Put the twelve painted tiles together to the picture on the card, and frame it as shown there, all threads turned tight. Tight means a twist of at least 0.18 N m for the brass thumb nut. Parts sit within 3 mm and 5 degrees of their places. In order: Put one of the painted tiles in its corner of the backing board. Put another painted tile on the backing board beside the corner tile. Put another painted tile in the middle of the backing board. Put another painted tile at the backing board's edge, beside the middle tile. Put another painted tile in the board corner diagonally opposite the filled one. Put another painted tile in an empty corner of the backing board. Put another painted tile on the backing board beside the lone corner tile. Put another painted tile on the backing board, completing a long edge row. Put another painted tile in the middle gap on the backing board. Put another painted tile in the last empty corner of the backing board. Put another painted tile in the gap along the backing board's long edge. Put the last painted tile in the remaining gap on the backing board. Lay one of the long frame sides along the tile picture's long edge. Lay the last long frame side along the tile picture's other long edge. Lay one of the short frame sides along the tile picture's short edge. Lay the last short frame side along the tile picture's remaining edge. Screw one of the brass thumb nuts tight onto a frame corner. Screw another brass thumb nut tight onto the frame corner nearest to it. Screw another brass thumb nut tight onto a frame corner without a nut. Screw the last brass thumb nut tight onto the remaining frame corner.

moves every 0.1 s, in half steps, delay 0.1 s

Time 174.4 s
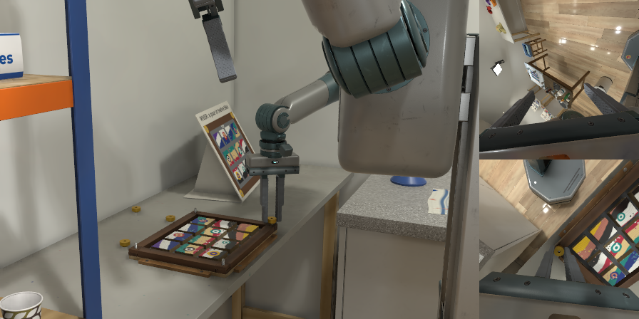C513 R521624613500600500401500485025e588527657 L493505443523564426519571567128e492411426

R501500497501554502500
R501500497501566502500
R501500497500582500500
R501500497500550500500
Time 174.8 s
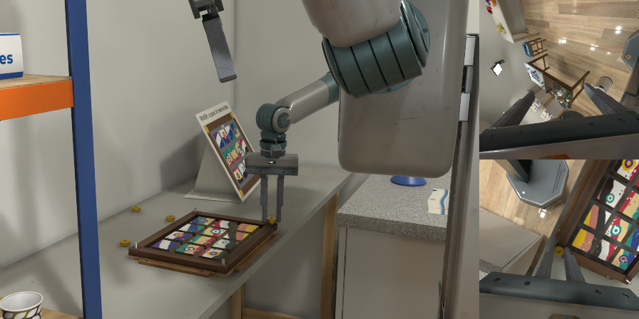C513 R521624613500600500401500517025e588527657 L493505443523564426519571567128e492411426

R501502497500492500510
R501502497500428500507
R501502497500386500500
R501498497500362500500
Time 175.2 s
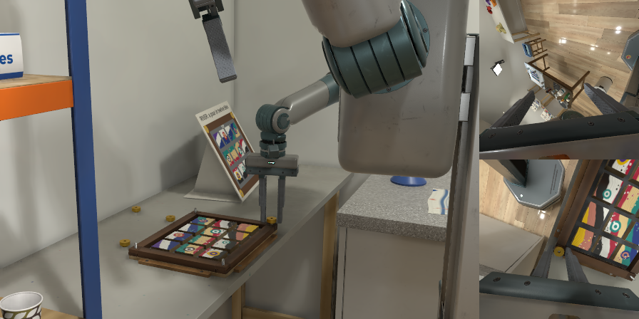C513 R521625613500600500401500511032e588528657 L493505443523564426519571567128e492411426

R501496497500352500500
R501496497500348500500
R503498497500346500500
R501498497500346500500e491490503
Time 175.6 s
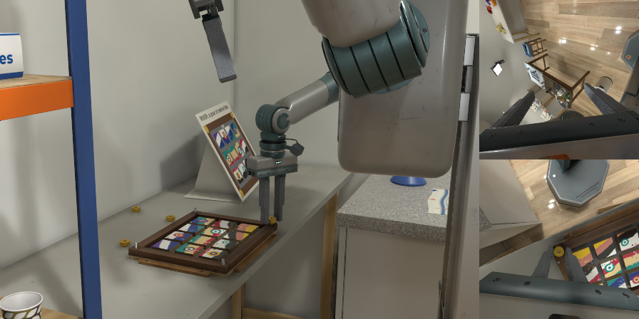C513 R521624613500600500423500436032e588527657 L493505443523564426519571567128e492411425

R501498497500346500500
R501498497500346500500
R501498497500346500500
R501498497500346500500
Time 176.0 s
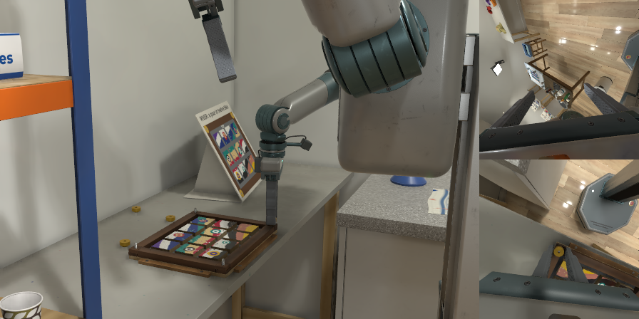C513 R521624613500600500486500401032e587526657 L493505443523564426519571567128e492411426

R502498499500346500500
R502498499500346500500
R502498499500346500500
R501498497500346500500
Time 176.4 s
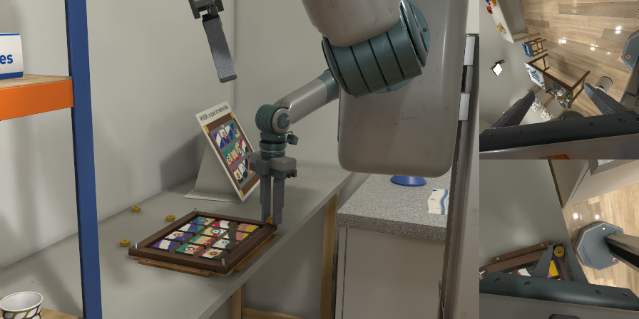C513 R521625613500600500573500431032e586525657 L493505443523564426519571567128e492411426

R501498497500346500500
R501498497501346502500
R501498497500346500500
R501498497500346500500
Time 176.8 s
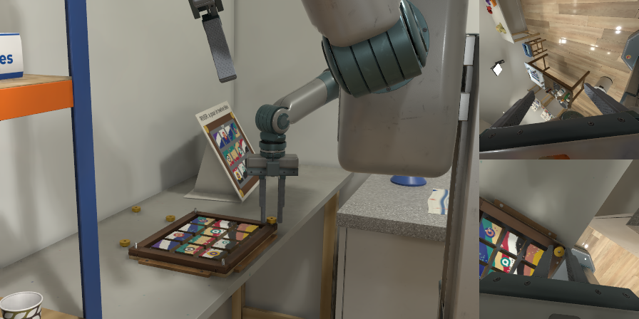C513 R521625613500600500600500509032e586525657 L493505443523564426519571567128e492411426

R501496497500346500500
R501498497498346501500
R501498497498346501500
R501498497500346500500
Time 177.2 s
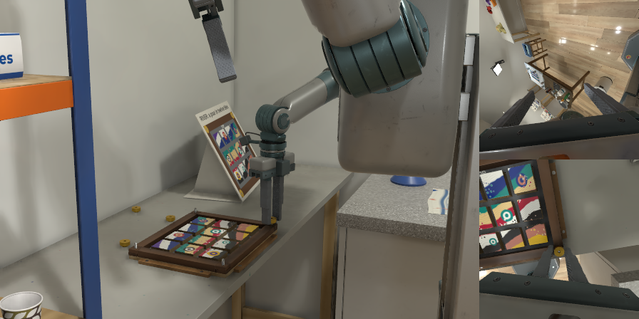C513 R521624613500600500568500574032e586524658 L493505443523564426519571567128e492411426

R501496497501354502500
R501498497500366500500
R501498497500420500500
R501498497500492500468
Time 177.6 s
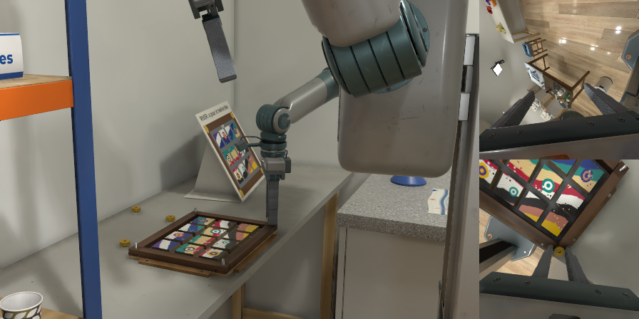C513 R521624613500600500486500599032e586524658 L493505443523564426519571567128e492411426

R501498497500564500500
R501498497500612500500
R501498497500636500500e501498502
R501498497500648500500
